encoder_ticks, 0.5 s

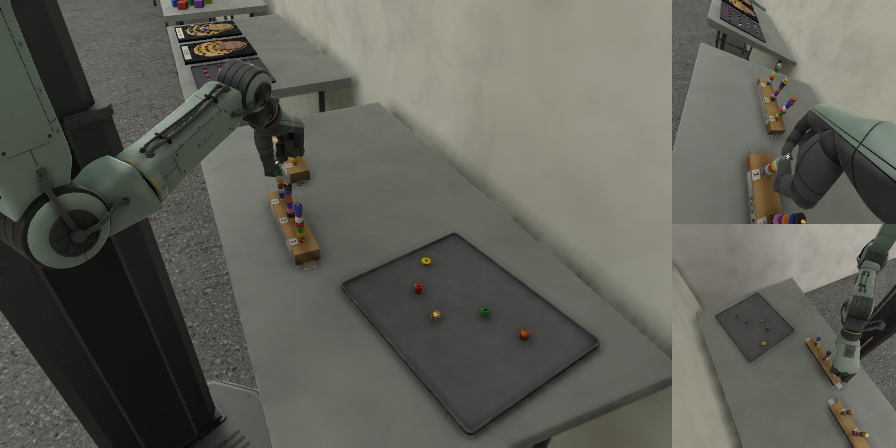R joints -102 -8 113 11 -70 -16, -62 409 102, -1 0 -100, -47 88 0, 0, tips 20 40 128, 25 67 129, 8 52 79, -13 50 70. Torso joints 772. Base. Camera 635 -65 594, -59 53 -61, 69 72 -3
890,1954,3339,2170,1256,1860,0,20,40,128,25,67,129,8,52,79,-13,50,70,772,0,0,2048

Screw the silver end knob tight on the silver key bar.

752,1943,3344,1851,1231,2368,0,26,61,118,28,51,120,8,54,76,-13,51,67,772,0,0,2048
